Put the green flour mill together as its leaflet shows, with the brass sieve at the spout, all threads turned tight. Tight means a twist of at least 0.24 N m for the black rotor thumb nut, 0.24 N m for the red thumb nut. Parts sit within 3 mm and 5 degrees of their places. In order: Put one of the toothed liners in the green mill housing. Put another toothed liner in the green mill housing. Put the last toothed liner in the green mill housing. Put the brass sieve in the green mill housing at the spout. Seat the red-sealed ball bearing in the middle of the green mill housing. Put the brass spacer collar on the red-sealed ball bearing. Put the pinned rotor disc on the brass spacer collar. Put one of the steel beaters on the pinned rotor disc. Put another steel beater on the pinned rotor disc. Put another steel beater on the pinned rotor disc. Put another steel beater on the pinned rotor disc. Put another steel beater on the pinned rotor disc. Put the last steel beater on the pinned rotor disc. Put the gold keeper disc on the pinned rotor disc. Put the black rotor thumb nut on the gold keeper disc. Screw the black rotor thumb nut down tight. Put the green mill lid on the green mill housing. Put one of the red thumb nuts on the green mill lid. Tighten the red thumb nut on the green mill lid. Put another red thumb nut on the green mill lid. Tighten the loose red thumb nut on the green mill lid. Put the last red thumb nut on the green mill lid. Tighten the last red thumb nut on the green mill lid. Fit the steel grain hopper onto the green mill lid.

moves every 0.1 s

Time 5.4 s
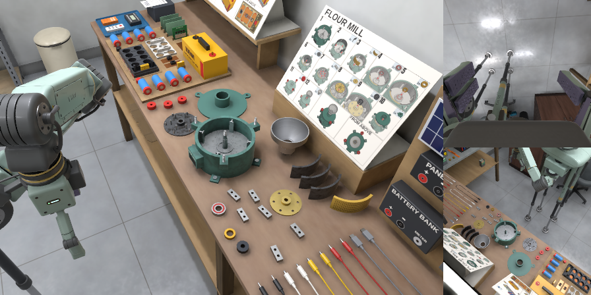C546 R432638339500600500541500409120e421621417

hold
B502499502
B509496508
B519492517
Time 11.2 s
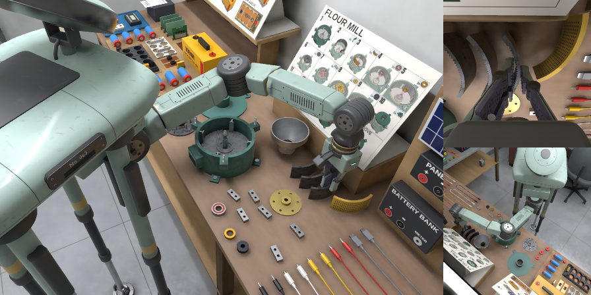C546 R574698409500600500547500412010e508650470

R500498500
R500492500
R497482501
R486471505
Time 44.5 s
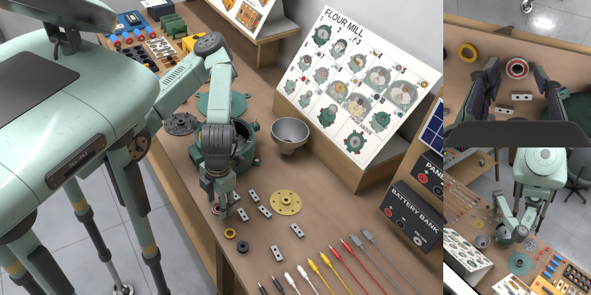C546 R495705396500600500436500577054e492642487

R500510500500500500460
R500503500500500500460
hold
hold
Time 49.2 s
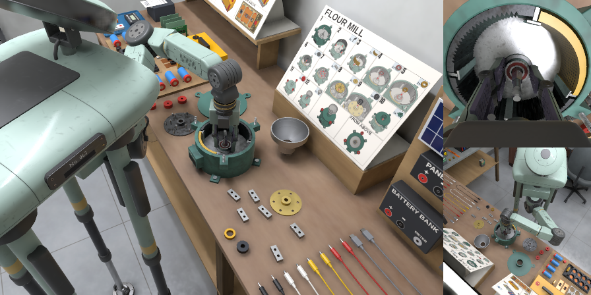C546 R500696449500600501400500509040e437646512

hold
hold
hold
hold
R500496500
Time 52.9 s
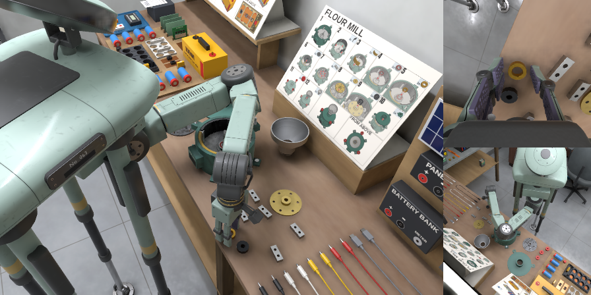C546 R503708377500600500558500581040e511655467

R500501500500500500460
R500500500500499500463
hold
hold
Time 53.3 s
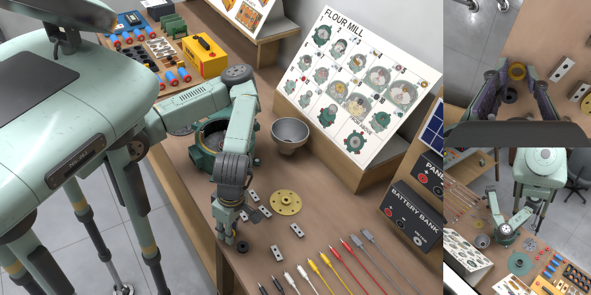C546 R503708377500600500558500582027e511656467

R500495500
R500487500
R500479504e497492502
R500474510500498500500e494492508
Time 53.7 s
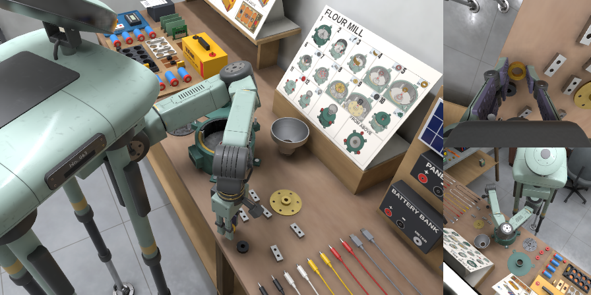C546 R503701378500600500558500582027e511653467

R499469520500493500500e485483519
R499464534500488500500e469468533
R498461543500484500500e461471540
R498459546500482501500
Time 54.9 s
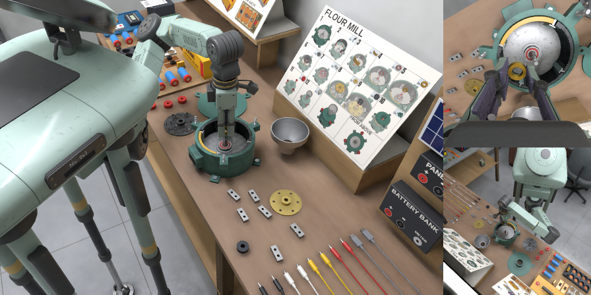C546 R500672442500600499489501599027e448638509

R499512532501492500500e463497504
R500515517501496500500e476495501
R500513506e489498500
R501507502
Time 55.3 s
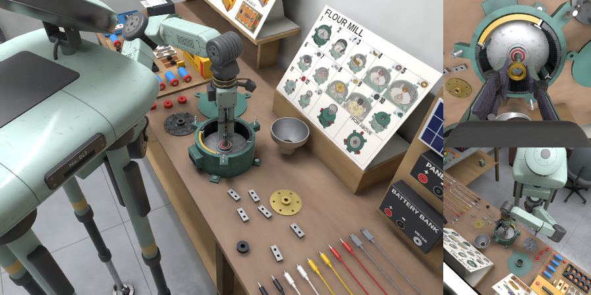C546 R500678449500600500483500599027e437638510

hold
hold
hold
R499502500
R499504501
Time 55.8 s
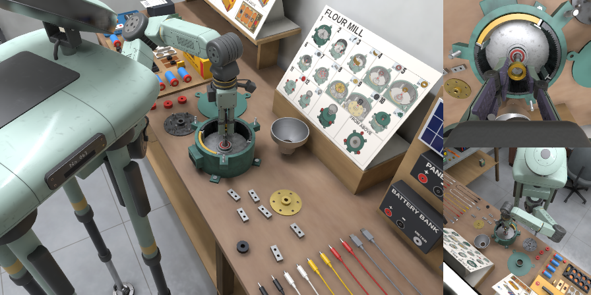C546 R500679449500600500484500599027e437638510

R500507501
R500509500
R500512500
R500516500
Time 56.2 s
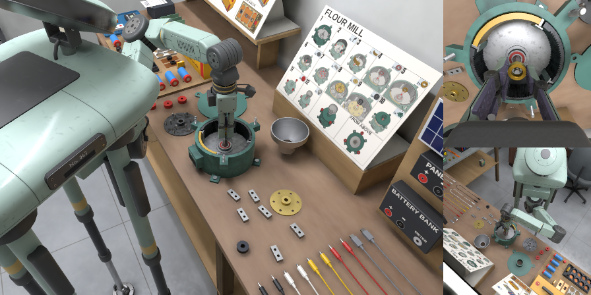C546 R500683449500600500483500599027e437640511

R500521500
R500524500
R500522500
R500517500500500500500
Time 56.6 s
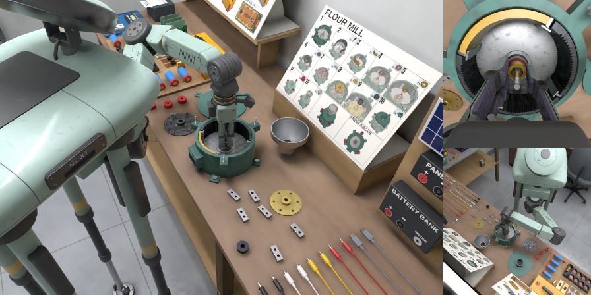C546 R500693449500600500483500599027e437644512

R500510500
hold
R500500500
hold
R500500500500500500515
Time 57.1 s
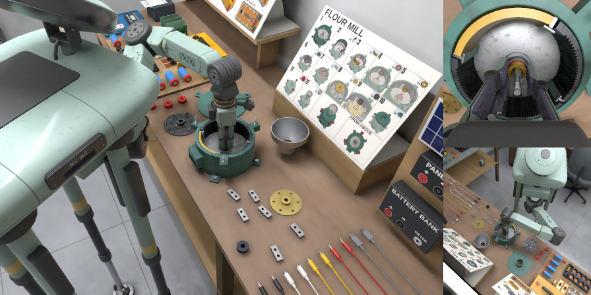C546 R500694449500600500484500599027e437645512

hold
hold
hold
hold
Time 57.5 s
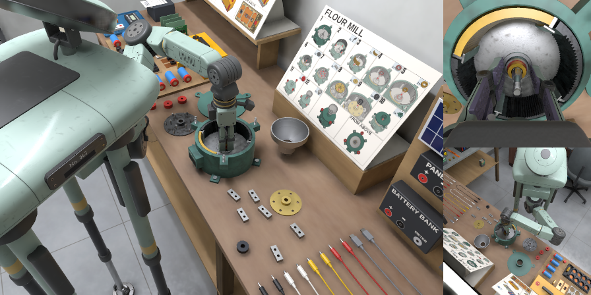C546 R500694449500600500484500599042e437645512

hold
R500499500
R500492500
R500483500
R500470500
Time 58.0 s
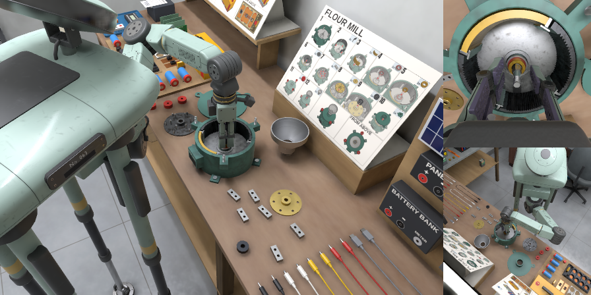C546 R500689449500600500484500599042e436643512

R499461501500500500491e501486495
R494465505500499500500
R487474512500497501500
R476484524500493501500
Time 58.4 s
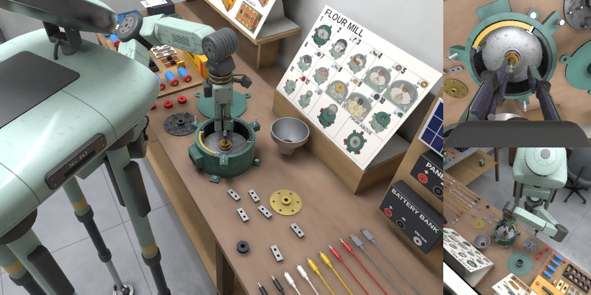C546 R497676451500600500482500598033e433639510

R466490534500490500500e439500495
R460493539500487500500e425497487
R458495540500486500500e425498479
R458503541500486501500e426499472
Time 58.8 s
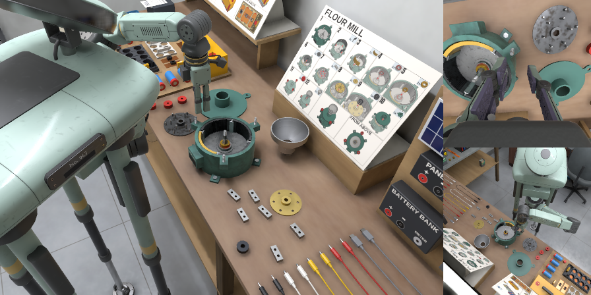C546 R479673470501600500462501592033e404639506

R459513540500487501500e433503469
R465527534501486501500e442503467
R471539529501486500500e455513473
R479542521501488501500e470518484
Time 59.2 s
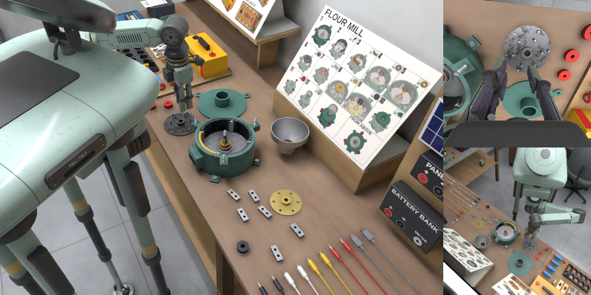C546 R465686483500600500444501583033e379643493

R485538515500491500500
R492529508
R497520503501499500500
R499510501
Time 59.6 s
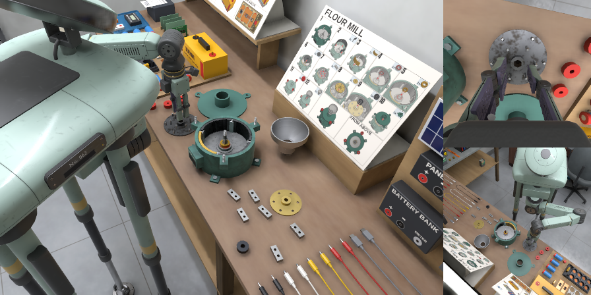C546 R462697486500600500439500580033e373649490

hold
R500500500
hold
R500501500
R501504500500499500500
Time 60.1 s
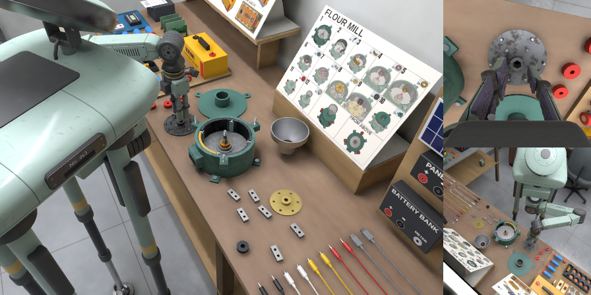C546 R462697487500600500439500580033e373650490

R501509500500498500500
R501515500
R500519500
R500517500
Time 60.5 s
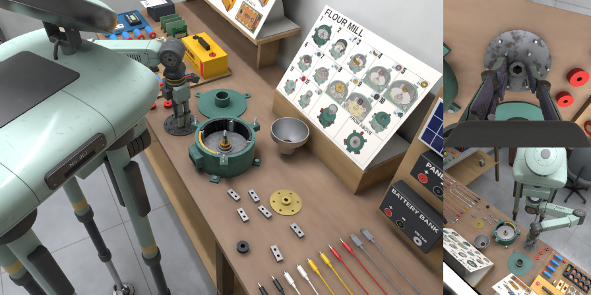C546 R462704486500600500438500579033e372652491

R500512500500500500467
R500506500
hold
hold
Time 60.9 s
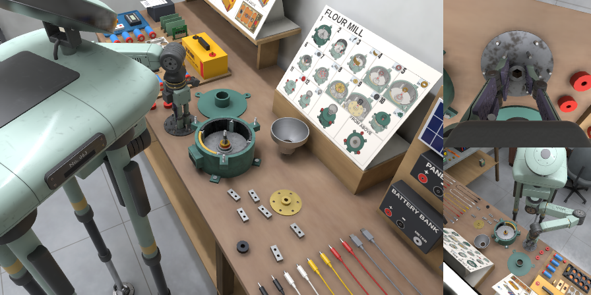C546 R462707487500600500438500579025e372653491

hold
hold
R500498500
R500491500
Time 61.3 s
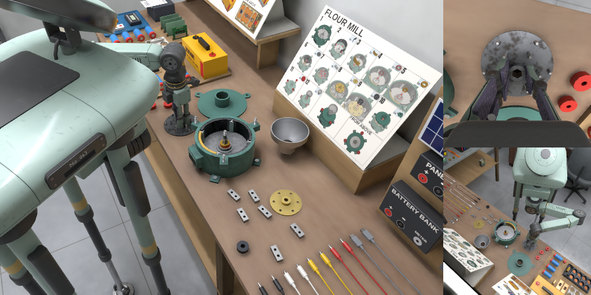C546 R462706487500600500438500579025e372653491

R500482500
R501475499500502500500
R503469498500505500500
R505461495500512500500
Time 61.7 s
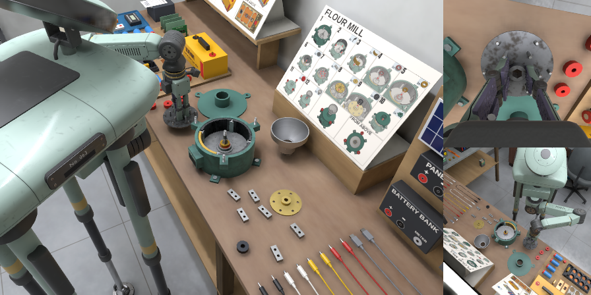C546 R463695486500600500443500582025e373649491

R508453492500520500500e513477503
R512446488500527500500e517468502
R518444483500532500500
R527454473500533500500
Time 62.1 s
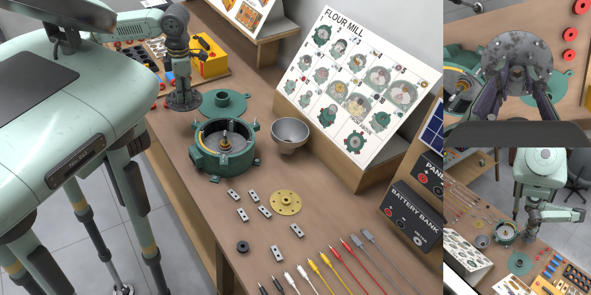C546 R469672480500600500481500598025e381638493

R537469464500532500500
R543485459500531500500e565487527
R545496456500531500500
R543505458499529500500
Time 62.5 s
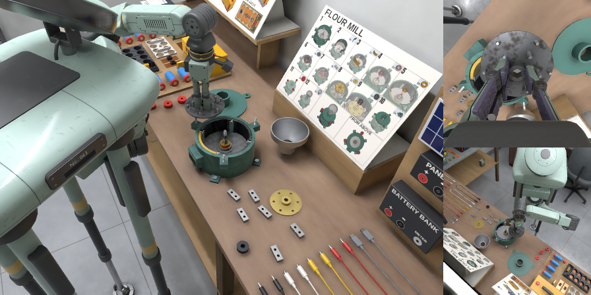C546 R487667462499600501526499596025e408631503

R540510460499526500500
R533513467499521499500
R524514477500515499500
R513514488500508499500
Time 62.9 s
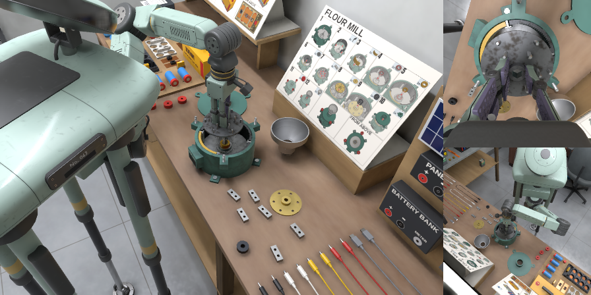C546 R500673449500600501552500585025e430628505

R506514495
R501509499
hold
hold
hold
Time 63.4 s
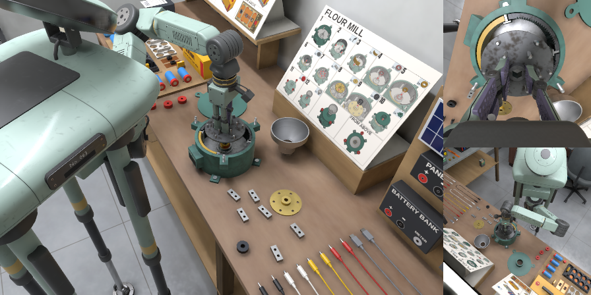C546 R500677449500600500553500585025e432629506

R500501501
R500504501
R500506501
R500507500
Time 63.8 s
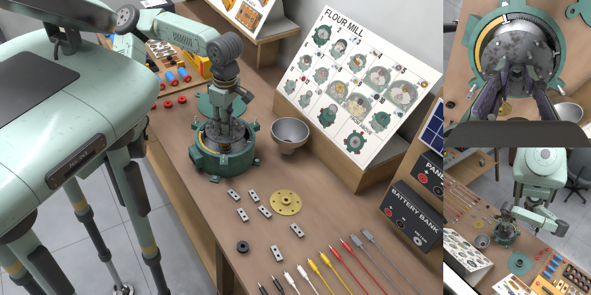C546 R500679449500600500553500585025e432630506

R500509500
R500512500
R499516500e505517508
R499518500e509525511
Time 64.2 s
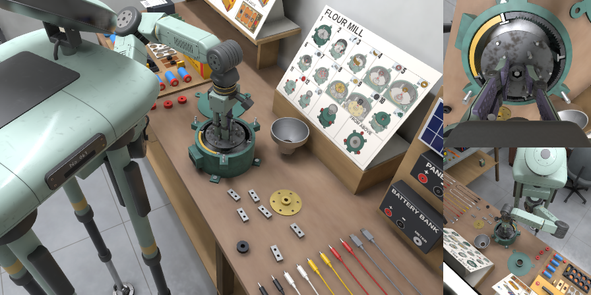C546 R500684449500600500553500585025e433634508

R500517500e507520508
R500513499e503510504
R500506499e501502501
hold
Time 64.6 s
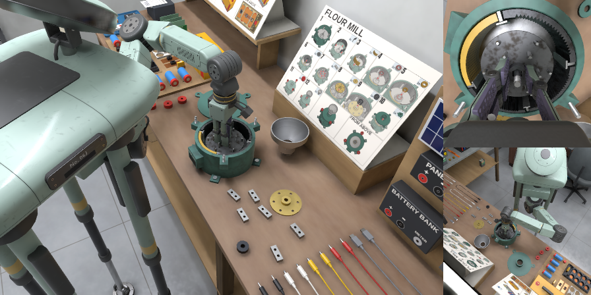C546 R500691449500600500553500585025e435639510

hold
hold
R500500500500500500510
R500500500500500500508
hold
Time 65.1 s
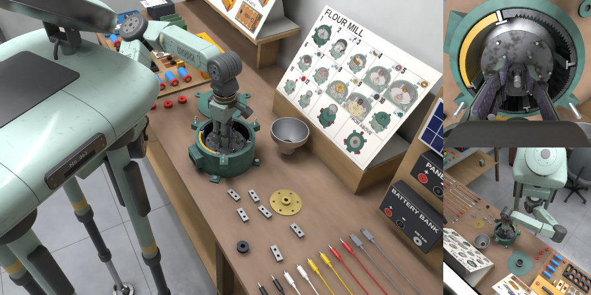C546 R500691449500600500553500585030e435639510

hold
R500496500
R500488500
R500477500
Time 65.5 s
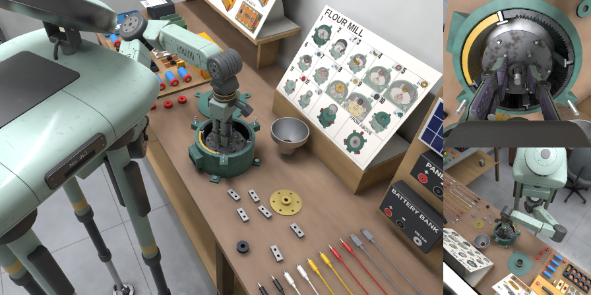C546 R500688449500600500553500585033e435638510

R500467498
R503467491500501500497
R508475479500504500500
R514485465500508501500
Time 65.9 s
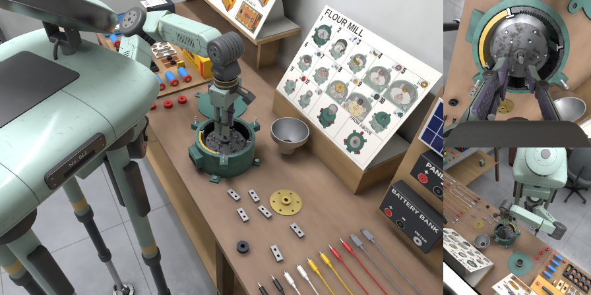C546 R502676445500600500555500584030e438632507

R519490453500511500500e558492486
R520496446500511500500e569502484
R521504444499511500500e572508479
R521512444499511500500e564504473
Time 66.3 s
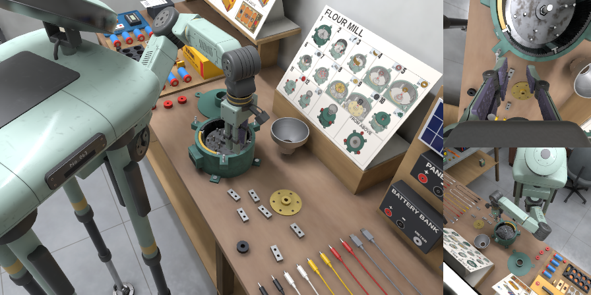C546 R510674423500600500568500574030e466630499

R521518445499511500500e563512469
R521520446500512499500e560516465
R521521447499513499500
R520521446499514499500
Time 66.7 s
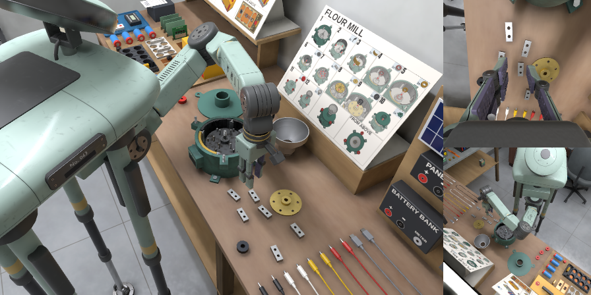C546 R519682399499600501580500560030e491634484

R521522445499514499500
R522522445499513499500
R521522445499513499500
R519520451499511499500
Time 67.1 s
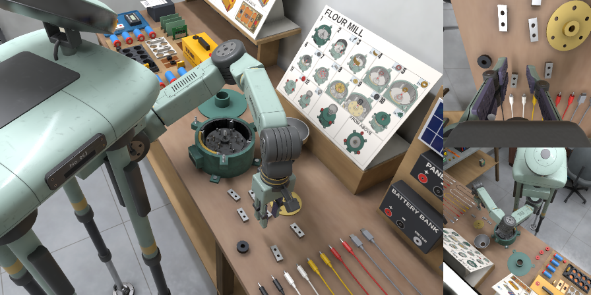C546 R528691375499600501590500543030e507637463

R516519459499508499500
R512519471499505499500
R507519485
R503514497
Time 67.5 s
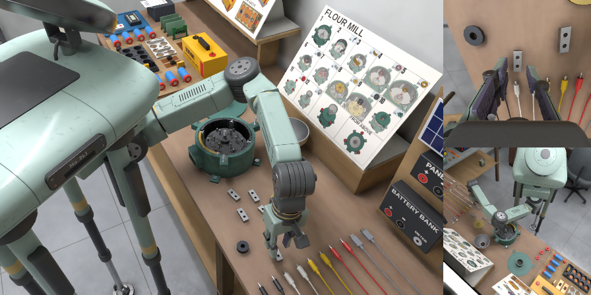C546 R533699362500600501594500535030e514641450

hold
R500502501500501500500
hold
R500500500500500500500
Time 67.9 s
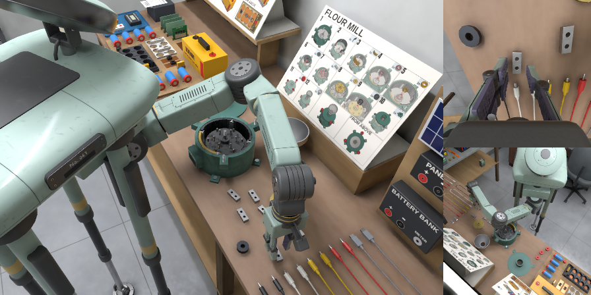C546 R533700362500600500594500535030e514642451

R500504500
R500510500
R500515500
R500517500
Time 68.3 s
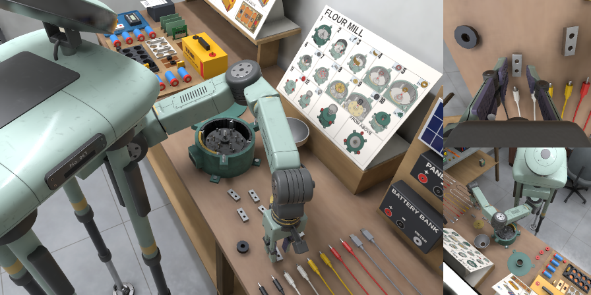C546 R533704362500600500594500535030e515643451

R499513499500501500470
hold
R500501500
hold
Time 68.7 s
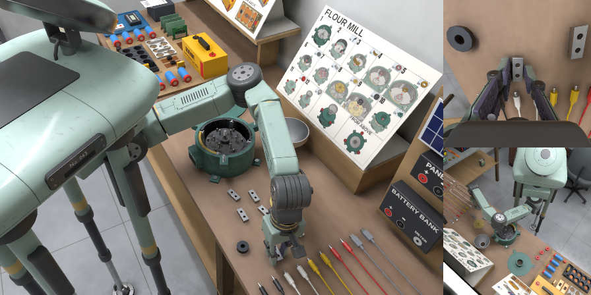C546 R532708362500600500594500534018e515645451

hold
hold
R500495500
R500488501
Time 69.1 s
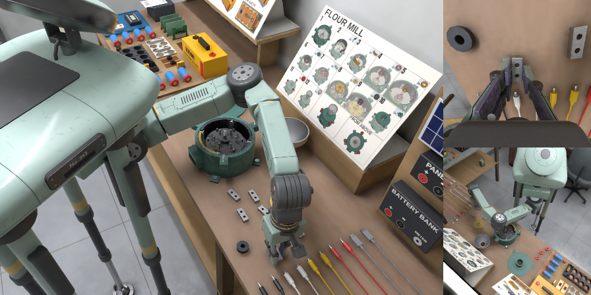C546 R532707362500600500594500534016e515644451

R499481505
R497477512500502500500e494493512
R493476524500506500500e490495524
R488478540500510500500
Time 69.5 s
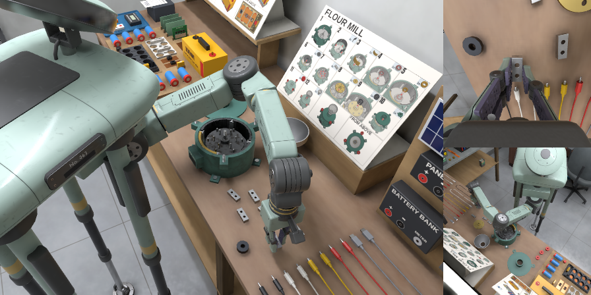C546 R531698367501600500595500530016e512641456

R485479551500513501500
R484479557500515501500
R484479556501517501500
R484479556501518501500
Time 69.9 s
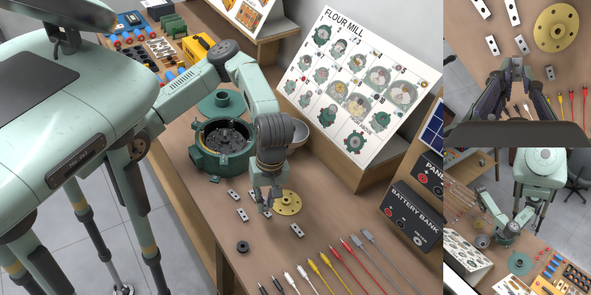C546 R525690388501600499599499513016e500641477

R484479557501518501500
R484479558501519501500e455497542
R483479558501518500500e450492537
R483478558501517500500e444489534
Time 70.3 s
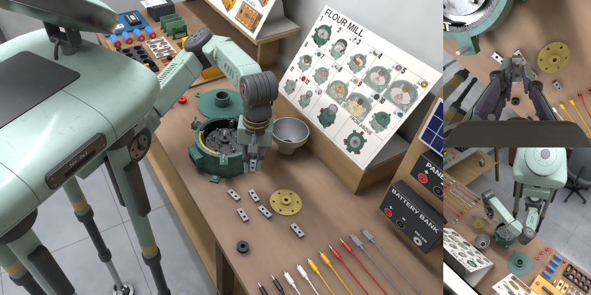C546 R518679415501600499598499483016e482642495

R483483559501515501500e440489530
R483490559501514501500e439495526
R483497560501515501500e437500523
R483504559501516500500e437503518
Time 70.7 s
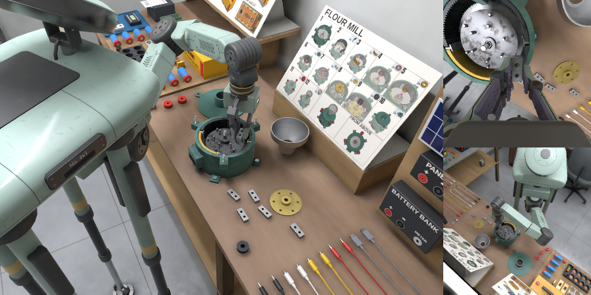C546 R510675440500600499592499461016e455640508

R486509549501514500500e444499510
R489514537501510501500e459503507
R494517523501506501500e478508505
R498518510e492512505
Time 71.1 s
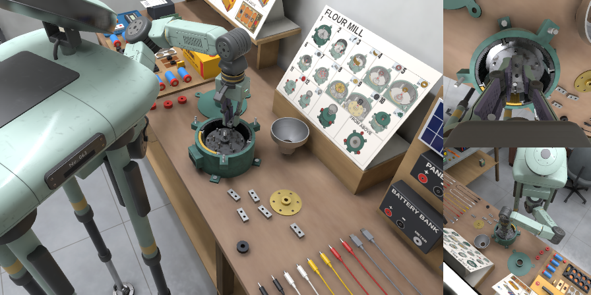C546 R506679456500600500585500448016e438642511

R500515503e497508503
hold
R500501500
hold
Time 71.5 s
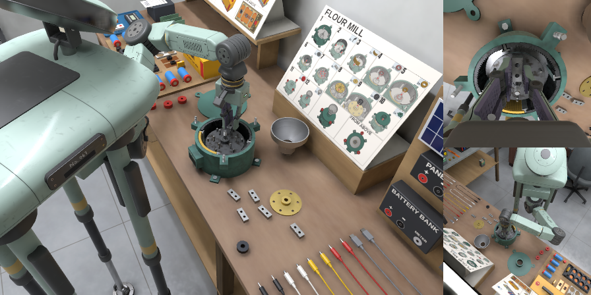C546 R506684457500600500585500447016e437644512

hold
R500502500
R500504500499500499500
R500506500
R500507500
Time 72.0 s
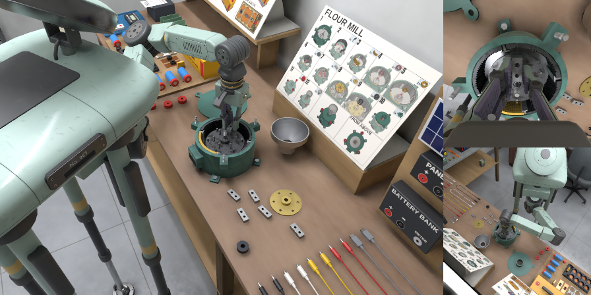C546 R506685457501600500585499447016e436646512

R500508500
R500508500
hold
hold
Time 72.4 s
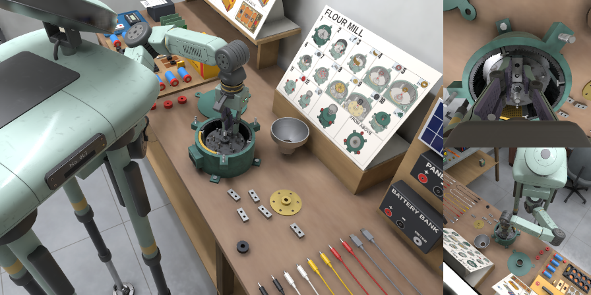C546 R506688457500600500585499447016e436647513

hold
R500504500
R500508500500500500510
R500506500500500500506
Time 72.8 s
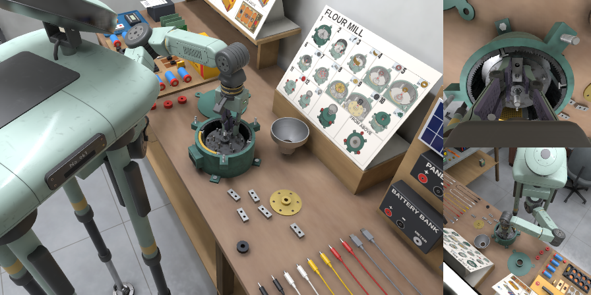C546 R506691457500600499585499447019e436648513

hold
hold
R500499500
R500492500
